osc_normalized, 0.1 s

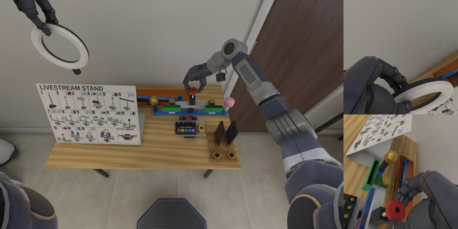R 602 -100 290, 1 1 -100, 26 97 1, 29, tips 14 22 124, 24 67 125, 6 65 126, -10 43 56, -22 42 51. L 577 363 578, 0 0 -100, -100 -1 0, 16, tips 16 -29 125, 25 -60 126, 7 -60 125, -10 -43 56, -22 -42 51. Base. Head 0 55. Camera 107 1 804, 57 0 -82, 0 -100 0

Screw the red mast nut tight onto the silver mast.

[-0.001, 0.002, -0.015, 0.000, 0.000, 0.000, 0.71, 0.000, 0.000, 0.000, 0.000, 0.000, 0.000, 0.000, 0.000, 0.000, 0.000, 0.000, 0.000, 0.000, 0.000, 0.000, 0.000, 0.000, 0.000, 0.000, 0.000, 0.000, 0.97, 0.000, 0.000, 0.000, 0.000, 0.000, 0.000, 0.000, 0.000, 0.000, 0.000, 0.000, 0.000, 0.000, 0.000, 0.000, 0.000, 0.000, 0.000, 0.000, 0.000]
